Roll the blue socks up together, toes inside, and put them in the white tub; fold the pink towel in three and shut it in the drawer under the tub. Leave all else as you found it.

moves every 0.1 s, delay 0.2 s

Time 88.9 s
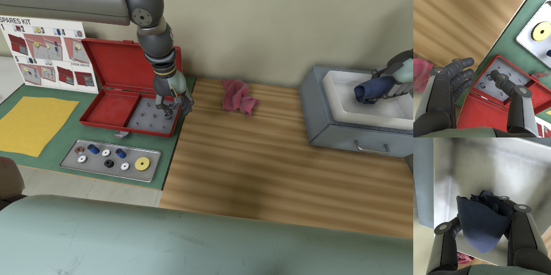C558 R651600359512598517518514403025t500478646i523520647m500520647r477520647e629519274 L477603346503600501406503467030t500525645i523477646m500477647r477477647e409511316

hold
L498500500
hold
hold
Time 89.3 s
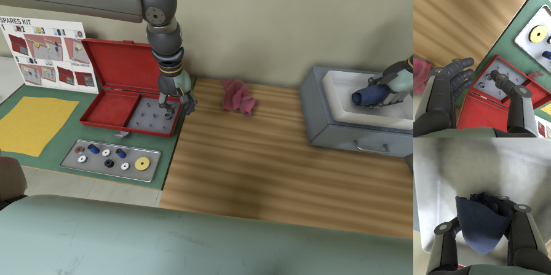C558 R651604357512598517518515403025t500478646i523520647m500520647r477520647e632522272 L479602345500600500406500465030t500525645i523477646m500477647r477477647e413509317

R499499498
L498500498
hold
L498499499
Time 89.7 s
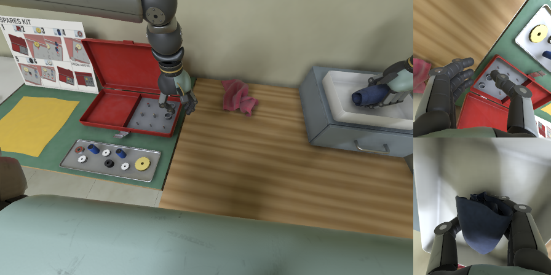C558 R651604357512598517518515403025t500478646i523520647m500520647r477520647e632522272 L479602346500600500406500465030t500525645i523477646m500477647r477477647e413509317

hold
hold
hold
hold
hold
